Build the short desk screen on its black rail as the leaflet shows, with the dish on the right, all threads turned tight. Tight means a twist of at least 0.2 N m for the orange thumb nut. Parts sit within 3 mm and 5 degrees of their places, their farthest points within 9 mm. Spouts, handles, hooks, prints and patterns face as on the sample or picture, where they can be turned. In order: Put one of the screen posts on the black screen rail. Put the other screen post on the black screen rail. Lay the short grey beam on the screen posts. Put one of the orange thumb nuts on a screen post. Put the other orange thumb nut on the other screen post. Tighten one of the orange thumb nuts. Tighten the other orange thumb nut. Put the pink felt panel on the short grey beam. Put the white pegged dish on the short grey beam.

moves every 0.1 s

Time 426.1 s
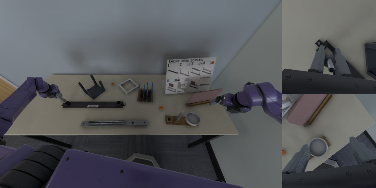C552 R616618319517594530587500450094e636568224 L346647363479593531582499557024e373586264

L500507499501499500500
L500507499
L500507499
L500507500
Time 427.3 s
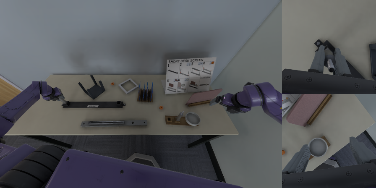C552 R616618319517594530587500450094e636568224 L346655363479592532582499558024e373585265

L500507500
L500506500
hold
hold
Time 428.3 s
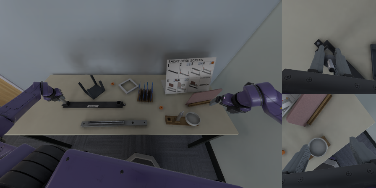C552 R616618319517594530587500450094e636568224 L346656363479593532582499558038e373584266

L500499500
hold
hold
hold
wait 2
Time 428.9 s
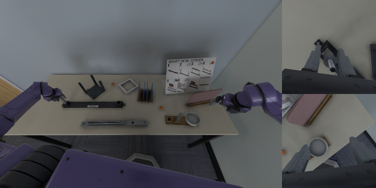C552 R616618319517594530587500450094e636568224 L346656363479592532582499558039e373584266

R498504498500497500460 L503491497
R495507497500493500460 L506480493
R485512496500487500471 L508468489
R473514497500482500500 L509459486
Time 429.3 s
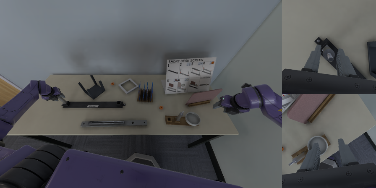C552 R614620318515594531590500457044e636570223 L348650361479592532582499557039e372586263

R457514500499479500500 L510455485
R445513504499478500500 L513455487
R436512507499477501500 L523457494499501500500
R433512508499476501500 L534459502498503500500
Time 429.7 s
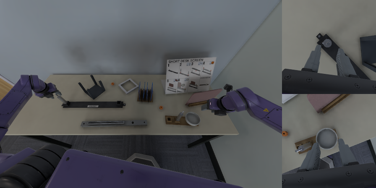C552 R598625319508594532598499480044e636565228 L353636358479592532582499557039e372589257

R434514506499476501500 L546461509498504499500
R437517504500476501500 L553462513498505499500
R446522500500478501500 L554463515498505499500
R456525496500479501500 L550467514498505499500
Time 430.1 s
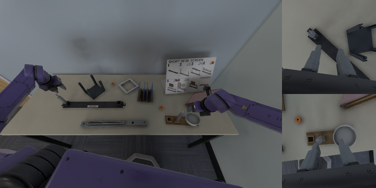C552 R579630321500595533600499504044e633556241 L368625362481593531585499553039e372584260

R469524493500483501500 L541473511498504499500
R481521493500487501500 L531480508499503499500
R490514494 L519488505499502499500
hold
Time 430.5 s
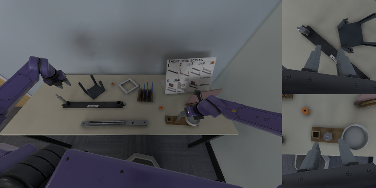C552 R573636319495595532598500517044e632556245 L378618364483594530586500550039e372579265

hold
hold
hold
hold
R499509504
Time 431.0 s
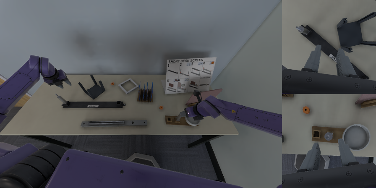C552 R573637319494595532598500518044e632556245 L378618364483594530587499550039e372578266

R499520507
R497533512
R497541515499499500500 L500500500
R496541514
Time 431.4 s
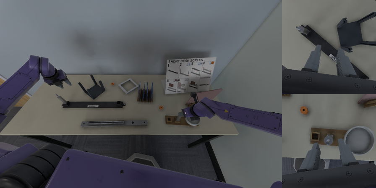C552 R572644322494595532598500518044e631557252 L378618364483594530587499550039e372578266

R497537512
R498529509
R499522507
R499514505
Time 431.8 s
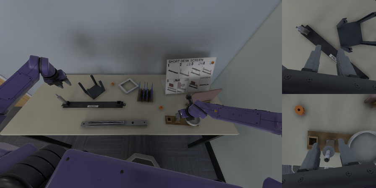C552 R571655325494595531598500519044e628560259 L378618364483594530587499550039e372578266

hold
hold
R500501500501500500470
hold
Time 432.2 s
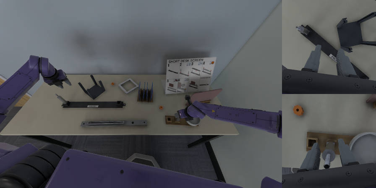C552 R571657326494595531598500519044e627561260 L378618364483594530587499550039e372578266

hold
hold
R500498500
R500489500
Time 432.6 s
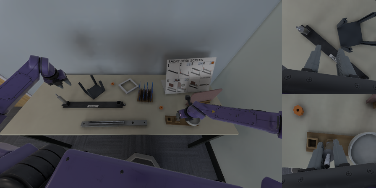C552 R571657326494595532598500519023e628561260 L378618364483594530587499550039e372578266

R500478500
R500471500
R500470500
R500479499
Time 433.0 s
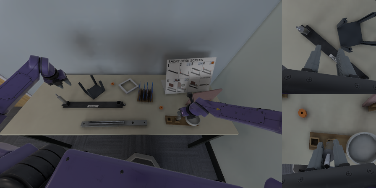C552 R571649326494595532598500519023e628558257 L378618364483594530587499550039e372578266

hold
R500495500
hold
hold
hold
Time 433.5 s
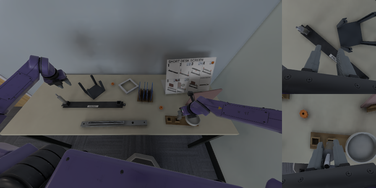C552 R571647326494595532598500519023e629557256 L378618364483594530587499550039e372578266

R504489498 L511497497500503500500
R508478497 L524493494500506500500
R515461495 L541488490500510500500
R519449493 L555484487500513500500
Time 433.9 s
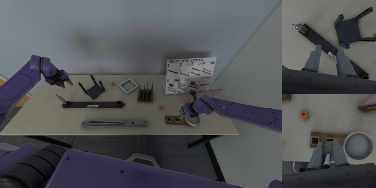C552 R573641325494595532598500519023e630556252 L384617363485594531589499546039e372579265

R523440491 L565482484500515500500
R524436490 L570481483500517500500
R525434490 L571481483500517500500
R524433490499500500500 L572481483500517500500
